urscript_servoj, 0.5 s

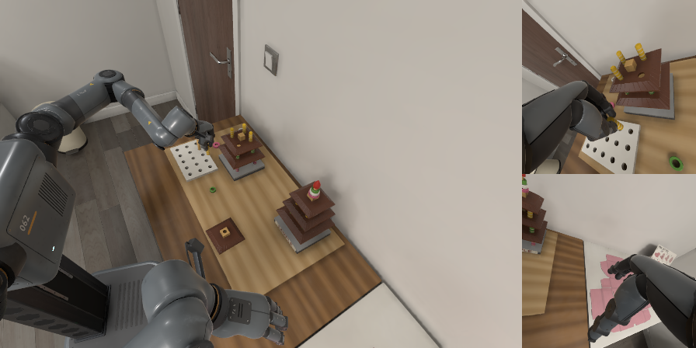R joints 63 96 -43 102 -100 76 -138, 561 -340 1095, 0 -1 -100, 96 -30 0, 96, tips 17 -13 122, 29 106 123, 6 107 125, -18 107 121. L joints 55 75 -54 128 53 -109 117, 534 280 974, 0 2 -100, -52 -86 -1, 5, tips 17 -36 124, 25 -60 125, 6 -57 124, -13 -41 62. Torso joints 603. Base. Camera 530 -440 1664, 19 61 -77, 97 -24 5
servoj([1.0909, 1.6807, -0.7497, 1.7778, -1.7412, 1.3307, -2.4006]) # right
rq_move(0) # right
set_thumb([0.017, -0.013, 0.122]) # right
set_index([0.029, 0.106, 0.123]) # right
set_middle([0.006, 0.107, 0.125]) # right
set_ring([-0.018, 0.107, 0.121]) # right
servoj([0.9606, 1.3037, -0.9511, 2.2258, 0.9305, -1.9023, 2.0444]) # left
rq_move(241) # left
set_thumb([0.017, -0.036, 0.124]) # left
set_index([0.025, -0.060, 0.125]) # left
set_middle([0.006, -0.057, 0.124]) # left
set_ring([-0.013, -0.041, 0.062]) # left
set_torso([0.603])
set_base([0.000, 0.000, 0.0000])

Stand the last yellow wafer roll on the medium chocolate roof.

servoj([1.0893, 1.6829, -0.7494, 1.7809, -1.7404, 1.3285, -2.3988]) # right
servoj([1.1910, 1.1637, -1.0190, 1.8932, 0.9498, -1.8638, 1.8408]) # left
rq_move(255) # left
set_thumb([0.018, -0.042, 0.122]) # left
set_index([0.025, -0.056, 0.124]) # left
set_middle([0.006, -0.056, 0.124]) # left
set_ring([-0.013, -0.041, 0.060]) # left
set_torso([0.604])
